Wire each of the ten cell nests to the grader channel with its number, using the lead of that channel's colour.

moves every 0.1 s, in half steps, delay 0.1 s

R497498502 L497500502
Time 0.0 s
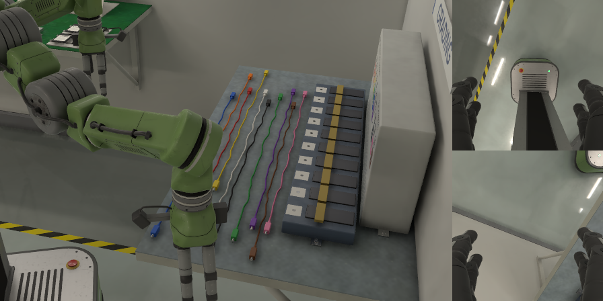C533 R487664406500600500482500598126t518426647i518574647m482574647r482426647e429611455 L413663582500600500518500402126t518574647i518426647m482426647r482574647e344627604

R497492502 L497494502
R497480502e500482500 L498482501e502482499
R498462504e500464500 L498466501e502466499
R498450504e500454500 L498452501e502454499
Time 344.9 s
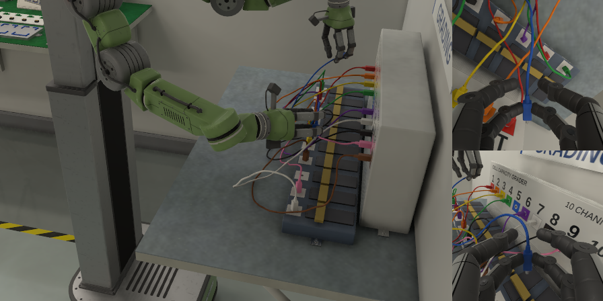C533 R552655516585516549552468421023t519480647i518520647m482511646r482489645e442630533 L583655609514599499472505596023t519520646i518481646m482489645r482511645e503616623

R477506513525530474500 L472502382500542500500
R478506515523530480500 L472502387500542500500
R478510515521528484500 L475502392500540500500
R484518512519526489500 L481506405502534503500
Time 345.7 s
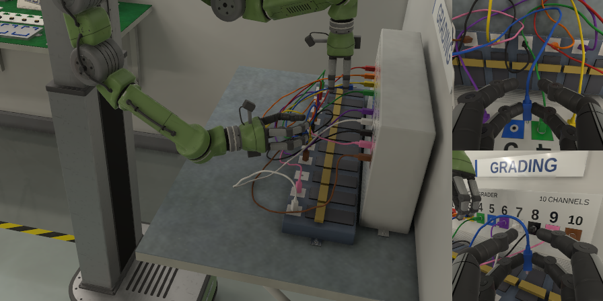C533 R546663518599491512511489401023t519480647i518520647m482511646r482489645e425631542 L577659568507600496523502597023t519520646i518481646m482489645r482511645e506614607

R504560502509510511500 L514518476506508510500
R503548501505504509500 L512514484505504509500
R503536501503502505500 L507510489503502505500
R501522502502500503500 L503506494
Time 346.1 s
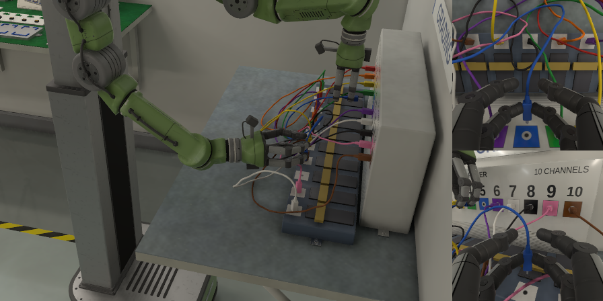C533 R548676518600497506506495400023t519480647i518520647m482511646r482489645e426633539 L580663563500600501528500596023t519520646i518481646m482489645r482511645e513610601

R498512504 L501502497
hold
R498498501
hold
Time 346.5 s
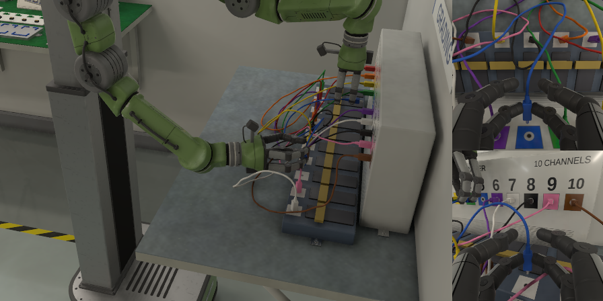C533 R548678518600499506506496400023t519480647i518520647m482511646r482489645e427634539 L581663562500600501528500596023t519520646i518481646m482489645r482511645e514609600

hold
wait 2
Re486516503 L497498502
R498498504
hold
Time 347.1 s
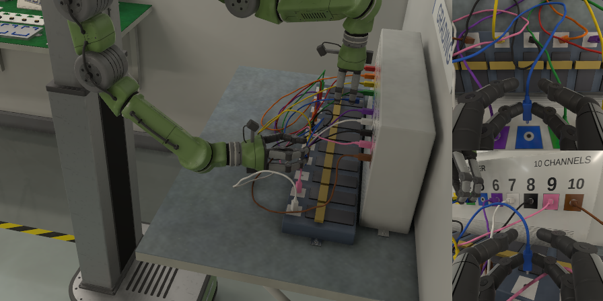C533 R548678518600499506506496400023t519480647i518520647m482511646r482489645e427634539 L581663562500600501528500596023t519520646i518481646m482489645r482511645e514609600

L498498504
hold
hold
R498508501
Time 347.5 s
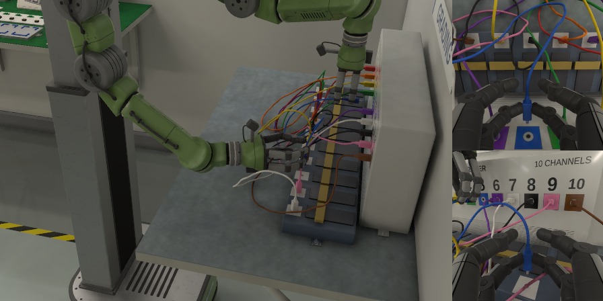C533 R548678518600499506506496400023t519480647i518520647m482511646r482489645e427634539 L580663562500600500528500596023t519520646i518481646m482489645r482511645e514609601

R500518500500502500500
R501524502
R499524503
R499520503
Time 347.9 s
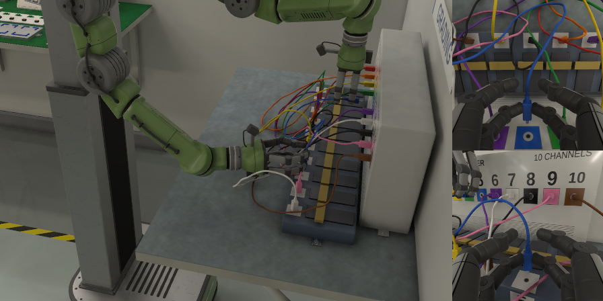C533 R548682518600498506506496400023t519480647i518520647m482511646r482489645e429635538 L580663562500600500528500596023t519520646i518481646m482489645r482511645e514609601

R498516501
R497512502
R494508501499500503500
hold
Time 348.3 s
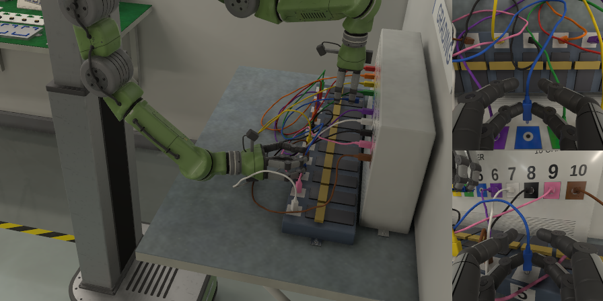C533 R548685518600499506506496400023t519480647i518520647m482510646r482489645e431636537 L580663562500600500528500596023t519520646i518481646m482489645r482511645e514609601

hold
hold
R497510502499500503500
R497516502497500506500
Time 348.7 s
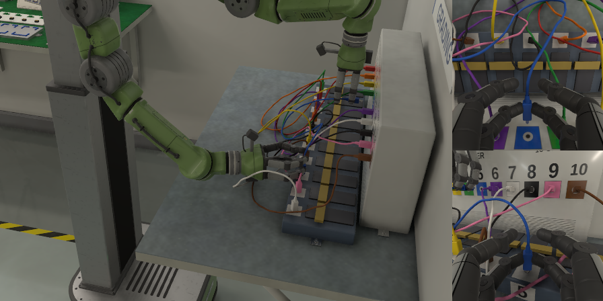C533 R548685518600499506506495400023t519480647i518520647m482510646r482489645e431636537 L580663563500600500528500596023t519520646i518481646m482489645r482511645e514609601

R496520500
R493520499500500504500
R494516501
R496514500
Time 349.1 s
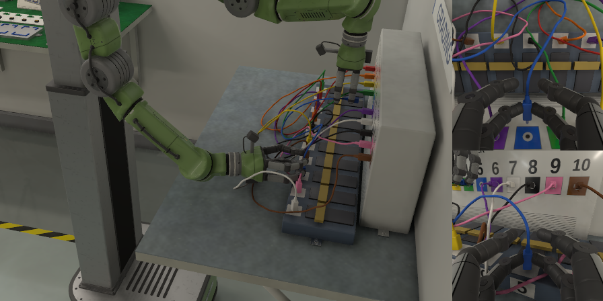C533 R548687518600501506506494400023t519480647i518520647m482510646r482489645e431636537 L580663563500600500528500596023t519520646i518481646m482489645r482511645e514609601

R496514500500500504500
hold
R498506501501500502500
R498498501502500499500
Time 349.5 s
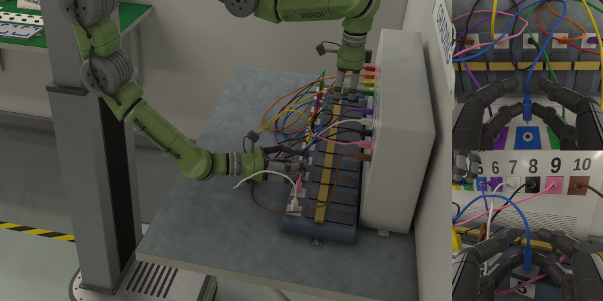C533 R548687519600502506506494400023t519480647i518520647m482510646r482489645e431636537 L580663563500600500528500596023t519520646i518481646m482489645r482511645e514609600

hold
R498498501
hold
hold
Rt500498500i500502500m500481489r500517491 L508498498499500503500
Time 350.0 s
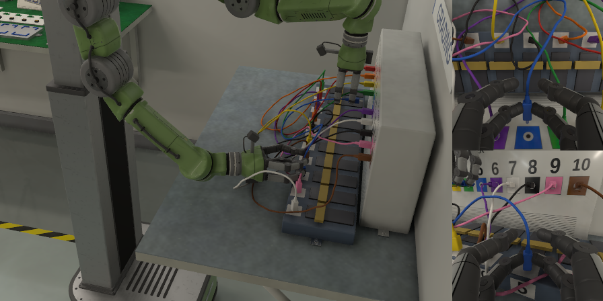C533 R548687519600501506506495400023t519480647i518520647m482510646r482489645e431636537 L581663562500600501528500596023t519520646i518481646m482489645r482511645e514609601

Rm500516500r500485501 L519498496500500504500
Ri500502500m500518500r500483501 L523496496500500504500
Rm500518500r500483501 L523496496500500504500
Rm500513501r500495501 L519496496
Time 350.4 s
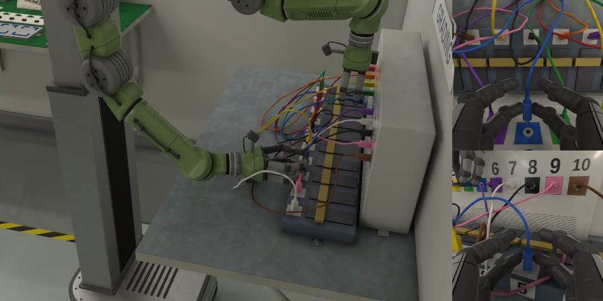C533 R548687518600501506506494400027t519479647i518521647m482519645r482480646e431636537 L584663562497600501528500596023t519520646i518481646m482489645r482511645e519606599

Rr500503501 L515498498
Rm500503501r500505500 L511498499
Rm500500501 L508498498
Rm500497501 L510498497
